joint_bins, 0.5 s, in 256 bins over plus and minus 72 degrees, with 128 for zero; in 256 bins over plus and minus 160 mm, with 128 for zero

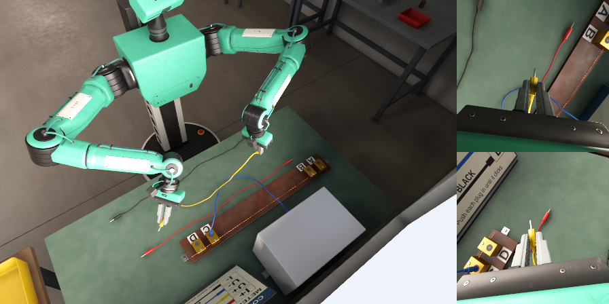R joints 110 45 -115 107 63 -91 -66, 646 -336 138, 39 -51 -77, -79 -61 0, 12. L joints 111 28 -110 99 99 -82 -4, 600 120 142, 10 13 -99, 94 30 13, 12. Torso joints 539. Base. Camera 1062 -357 1088, -46 32 -83, 56 83 1

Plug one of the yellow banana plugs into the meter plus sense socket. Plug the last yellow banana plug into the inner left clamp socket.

125 106 134 120 130 133 123 0 126 146 133 127 126 143 121 0 128 128 128 128
